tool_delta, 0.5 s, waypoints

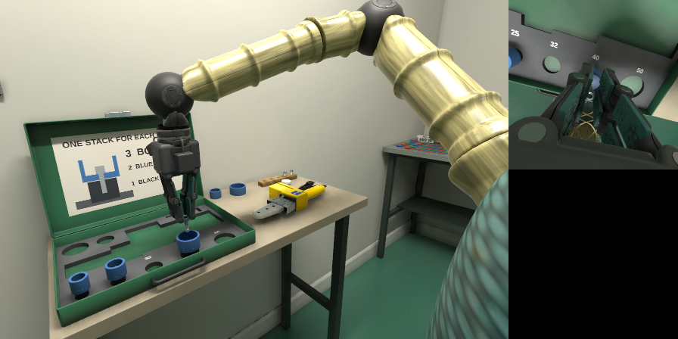R -158 234 512, -1 100 0, 79 0 61, 12. Base. Camera 1142, -1 28 96, 100 2 0

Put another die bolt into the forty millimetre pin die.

R497500508500500500488 B500500500
